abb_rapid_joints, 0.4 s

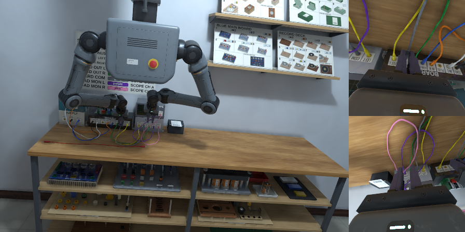R joints 12 34 -62 120 -31 -84 99, 324 -79 954, 42 0 -91, 3 100 1, 20. L joints 5 25 -45 98 -7 -66 54, 432 122 874, 42 -1 -91, 3 100 0, 10. Torso joints 606. Base. Camera -1288 -31 1549, 94 -12 -32, -9 -99 11
T_ROB_R: MoveAbsJ [12.2,33.5,-62.2,120.1,-30.6,-84.0,99.0], vmax, fine, tool0;
T_ROB_R: g_MoveTo 20.0;
T_ROB_L: MoveAbsJ [4.7,25.0,-44.6,98.0,-6.7,-65.9,54.2], vmax, fine, tool0;
T_ROB_L: g_MoveTo 10.0;
Set_torso [605.8];
Set_base [0.0,0.0,0.0];

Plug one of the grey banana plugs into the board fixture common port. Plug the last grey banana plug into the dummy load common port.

T_ROB_R: MoveAbsJ [10.8,34.4,-61.8,122.4,-30.4,-85.4,98.9], vmax, fine, tool0;
T_ROB_L: MoveAbsJ [7.1,22.6,-44.9,91.9,-6.7,-63.0,53.4], vmax, fine, tool0;
T_ROB_L: g_MoveTo 0.3;
